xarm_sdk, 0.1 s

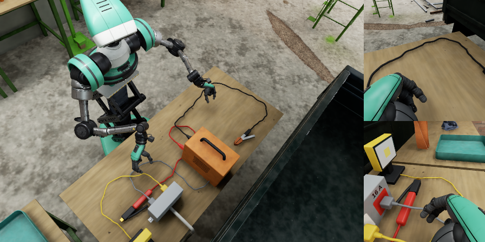R 525 -307 980, 60 -1 -80, -14 -99 -10, 57, tips 15 11 124, 24 83 125, 6 83 125, -10 41 66, -21 39 59. L 538 303 988, 52 -24 -82, -17 -97 18, 27, tips 15 -18 124, 15 -76 125, 6 -43 74, -10 -40 66, -22 -39 59. Base. Camera 887 -654 2281, -26 46 -85, 78 61 10
right.set_servo_cartesian([525.4, -307.0, 980.4, -173.2, -36.1, -12.0])
right.set_gripper_position(504)
right.move_thumb(14.9, 10.8, 124.1)
right.move_index(23.6, 82.9, 125.2)
right.move_middle(5.9, 82.6, 125.4)
right.move_ring(-10.4, 40.8, 66.2)
right.move_little(-21.2, 39.4, 59.3)
left.set_servo_cartesian([537.9, 303.3, 987.7, 167.8, -33.1, -3.2])
left.set_gripper_position(235)
left.move_thumb(14.8, -18.0, 124.5)
left.move_index(15.4, -75.7, 125.5)
left.move_middle(6.5, -43.4, 73.9)
left.move_ring(-9.7, -40.0, 66.0)
left.move_little(-21.5, -38.6, 59.4)
base.move(0.0, 0.0, 0.0)

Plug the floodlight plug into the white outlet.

right.set_servo_cartesian([519.8, -306.8, 981.4, -172.9, -35.7, -12.3])
right.set_gripper_position(501)
right.move_thumb(14.9, 10.6, 124.1)
right.move_index(23.5, 83.0, 125.2)
right.move_middle(5.9, 82.4, 125.4)
right.move_ring(-10.4, 40.7, 65.6)
right.move_little(-20.8, 39.5, 59.4)
left.set_servo_cartesian([538.2, 303.5, 987.7, 167.8, -33.1, -3.2])
left.set_gripper_position(238)
left.move_thumb(14.7, -17.5, 124.8)
left.move_index(15.3, -76.3, 125.5)
left.move_middle(5.7, -44.1, 73.3)
left.move_ring(-9.8, -40.2, 65.4)
left.move_little(-21.3, -39.1, 59.2)
base.move(-0.1, 0.0, 0.0)
